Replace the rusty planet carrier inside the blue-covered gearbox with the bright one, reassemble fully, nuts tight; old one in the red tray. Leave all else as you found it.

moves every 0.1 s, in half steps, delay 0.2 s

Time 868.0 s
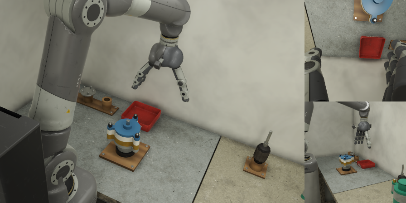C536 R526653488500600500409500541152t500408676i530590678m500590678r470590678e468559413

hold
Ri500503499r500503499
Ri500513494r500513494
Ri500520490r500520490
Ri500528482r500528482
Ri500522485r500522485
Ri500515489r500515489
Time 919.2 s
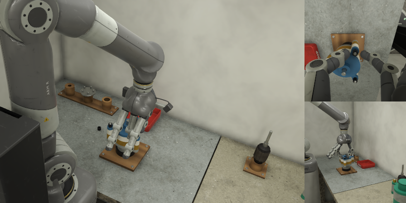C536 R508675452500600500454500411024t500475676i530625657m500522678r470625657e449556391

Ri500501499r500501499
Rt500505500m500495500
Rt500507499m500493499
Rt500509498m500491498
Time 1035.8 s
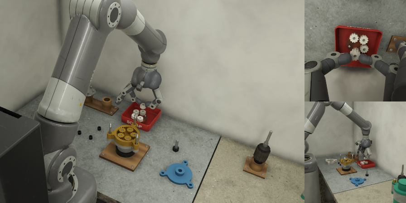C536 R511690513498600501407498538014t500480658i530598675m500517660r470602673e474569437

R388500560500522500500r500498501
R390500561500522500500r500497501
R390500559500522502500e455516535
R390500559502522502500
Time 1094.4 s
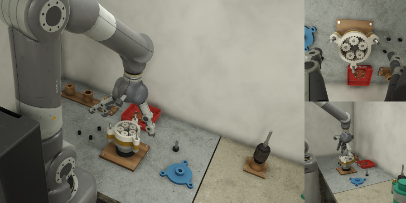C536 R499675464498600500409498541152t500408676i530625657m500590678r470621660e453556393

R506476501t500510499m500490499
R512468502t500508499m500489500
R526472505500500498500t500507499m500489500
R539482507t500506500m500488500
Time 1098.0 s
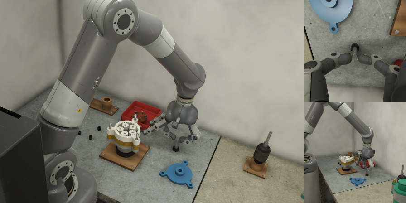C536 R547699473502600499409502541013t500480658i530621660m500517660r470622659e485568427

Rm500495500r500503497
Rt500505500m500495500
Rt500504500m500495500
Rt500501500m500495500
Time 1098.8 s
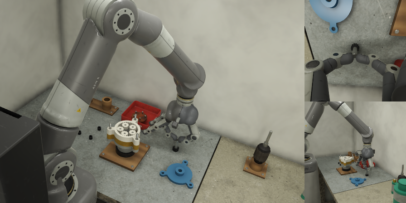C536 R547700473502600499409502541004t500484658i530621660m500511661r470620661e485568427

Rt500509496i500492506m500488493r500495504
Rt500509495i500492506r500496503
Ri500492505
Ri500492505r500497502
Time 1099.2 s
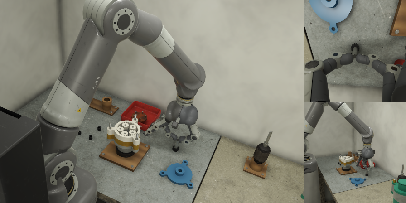C536 R547700473502600499409502541004t500484658i530614666m500511660r470612668e485568427

R500498500i500492505
R500484500i500492505
R500466500i500493504m500487492
R500442500r500499501
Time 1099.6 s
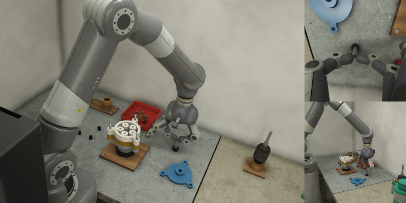C536 R547699473502600499409502541004t500484658i530604672m500511661r470608670e485568427

R498424500
R492414499
R480414496i500498501
R453422492
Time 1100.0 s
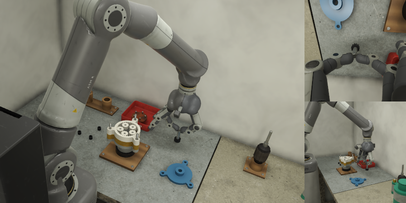C536 R547685473502600500409502541004t500484658i530599675m500511661r470607671e480565423

R423436486
R398456481
R384474477
R380482477
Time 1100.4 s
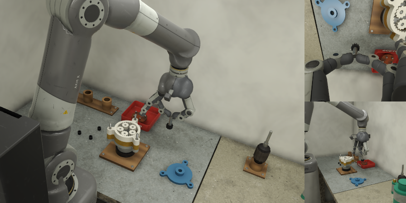C536 R534670471502600500409502541004t500484658i530597676m500511661r470606672e469559412

R382482477
R398488481
R421498486
R453514492
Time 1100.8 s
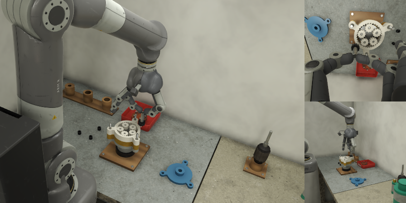C536 R508665466503600500409503541004t500484658i530597676m500511661r470606672e455556395

R478524497
R492518499
hold
hold
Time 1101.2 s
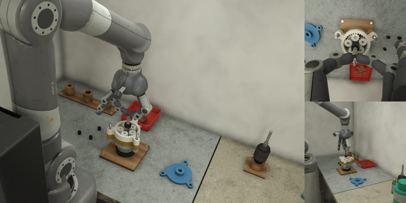C536 R499668464502600499409502541004t500484658i530597676m500511661r470606672e450556389

hold
R500504500498500498500
R500508500497500496500
R500514500499500496500
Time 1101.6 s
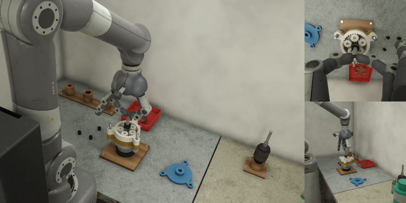C536 R499669464502600499409502541004t500484658i530597676m500511661r470606672e451556390

R500518500
R498520500
R500516500
R500510500
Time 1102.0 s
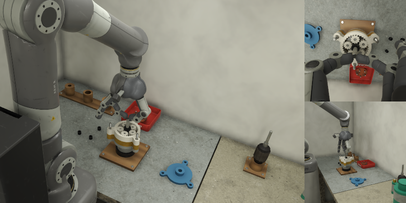C536 R499672464504600498409505541004t500484658i530597676m500511661r470606672e451556391

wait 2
Rt500507496m500490494
Rt500502499m500497499r500501500
Rt500499500m500501500
Rt500498500m500502500
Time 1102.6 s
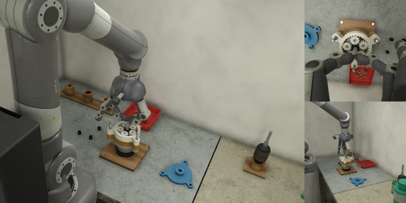C536 R499674464504600498409505541004t500484658i530597676m500511661r470606672e452556392

Rt500496500m500504500r500501500
Rt500496500i500506497m500506500r500504498
Rt500498500i500516491m500504500r500511492
Ri500516490r500508494
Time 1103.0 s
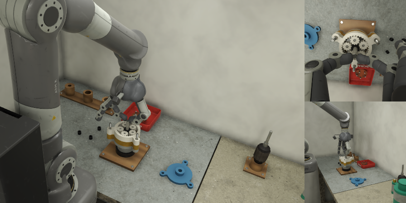C536 R499674464504600498409505541007t500483658i530597676m500513661r470606671e452556392

Ri500513491r500508494
Ri500506495r500510492
Ri500507494r500509492
hold
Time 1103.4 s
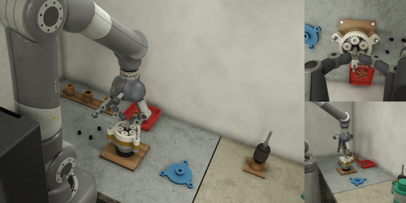C536 R499674464504600498409505541013t500481658i530611668m500517661r470615665e452556392

Rr500503497
R500498500t500497500m500504500r500503497
R502486498t500491499m500510499r500503497
R506472497i500507494r500503497
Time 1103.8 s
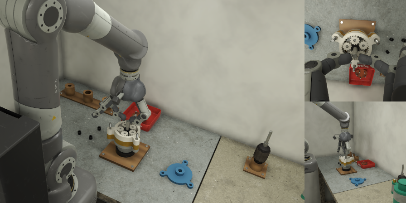C536 R499674464504600498409505541013t500481658i530612667m500517661r470620661e452556392

R521460491t500493500i500515488r500503497
R540458483r500503497
R568476470500500502500r500506495
R592498461499500504500i500505496
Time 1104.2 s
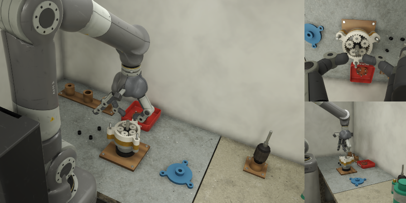C536 R501668463504600498409505541029t500473658i530614666m500526660r470619662e450556390

R604512457
R607516453502502502500
R607516453
R604520455502500500500
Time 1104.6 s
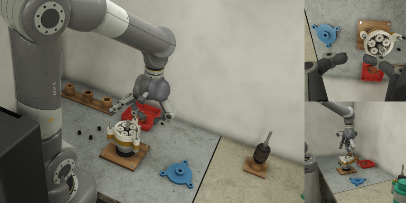C536 R520666455502600498409502541032t500471658i530625657m500527660r470623658e455556393

R590534461
R573552467500500500500
R547566480
R525572491
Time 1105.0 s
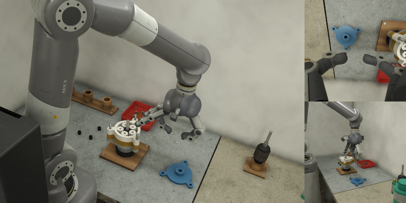C536 R542672445500600500409500542032t500471658i530625657m500527660r470624657e465557403

R506572497
R498572500
R498572502
R498568502
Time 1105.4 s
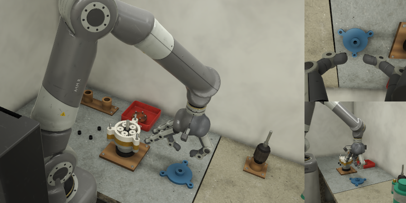C536 R549687442499600500409500542032t500471658i530625657m500527660r470624657e475560411

R498554500
R500534500
R500516500
hold
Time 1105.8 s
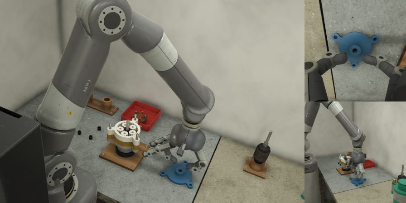C536 R549701442500600499409500542032t500471658i530625657m500527660r470624657e482564417

hold
hold
R498506500
R498514500
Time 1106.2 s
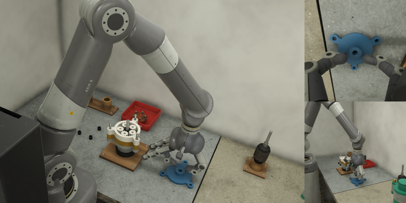C536 R549703442500600500409500542032t500471658i530625657m500527660r470624657e484565417

R500516500
R500514500
R500508500
hold
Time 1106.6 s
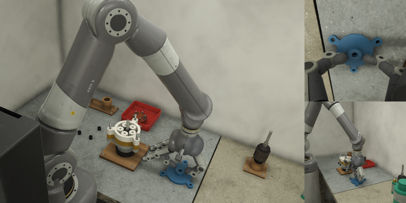C536 R549706442500600500409500542032t500471658i530625657m500527660r470624657e485565418

hold
Rt500505500m500496501
hold
Rt500505500m500495500
Rt500504500m500494500
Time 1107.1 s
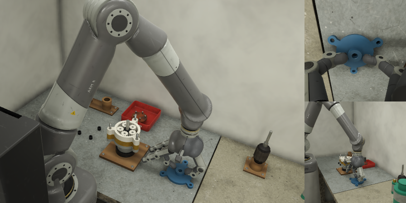C536 R549707442500600500409500542029t500473658i530625657m500525660r470624657e485566419

Rt500498500m500494500
Rt500500499i500499501m500495498
Rt500506496i500494505m500488493r500497503
Rt500512493i500493506m500482489r500493506
Rt500514493i500493506m500480488r500491508
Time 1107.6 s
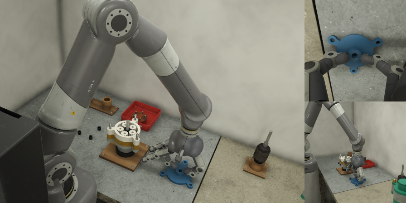C536 R549707443500600500409500542024t500474659i530625657m500521661r470624657e485566419

Rt500515492i500492506m500478487r500492507
Ri500492506r500492506
Ri500492506r500493505
Ri500492505r500494504
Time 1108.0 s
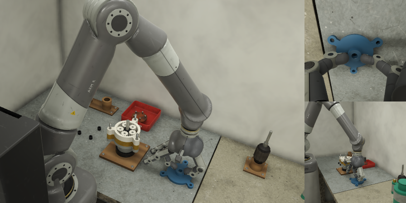C536 R549707442500600500409500542023t500474658i530617663m500521661r470616664e485566419

R500498500i500492505r500494504
R500484500i500493504r500495503
R500464500i500492504r500496503
R500438500
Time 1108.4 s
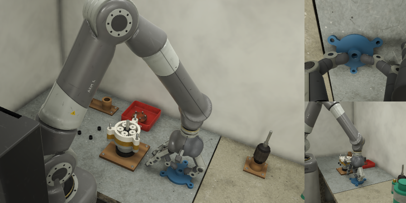C536 R549707442500600500409500542023t500474658i530607670m500521661r470609670e485566419

R500418500t500515492i500494503r500498501
R500410500i500494503r500502499
R500408502
R493408505r500500499
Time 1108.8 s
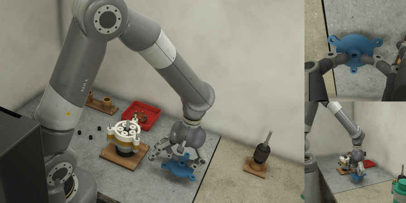C536 R549694442500600500409500541023t500474659i530599674m500521661r470605672e479562413

R481410510r500500499
R449424522r500499500
R419442536r500495503
R397464548r500492504
